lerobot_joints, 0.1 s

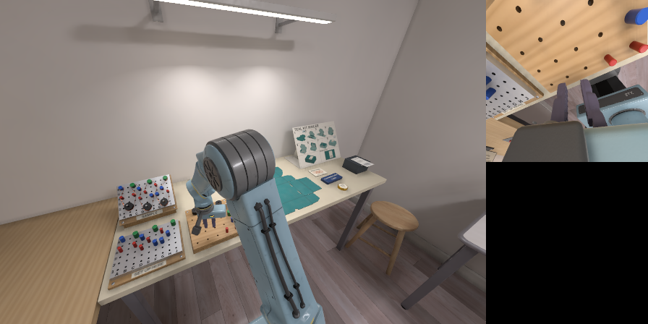R joints -19 22 -8 116 -9 49 14, 482 93 65, 0 0 -100, -31 -95 0, 19. Torso joints 419. Camera 22 147 610, 79 -36 -50, -42 -91 0
{"j1.pos": -19.1, "j2.pos": 21.9, "j3.pos": -8.3, "j4.pos": 116.1, "j5.pos": -8.6, "j6.pos": 49.1, "j7.pos": 13.6, "grip.pos": 27, "t1.pos": 419.3}

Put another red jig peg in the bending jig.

{"j1.pos": -13.2, "j2.pos": 20.2, "j3.pos": -6.6, "j4.pos": 119.5, "j5.pos": -9.0, "j6.pos": 46.9, "j7.pos": 1.9, "grip.pos": 27, "t1.pos": 419.3}
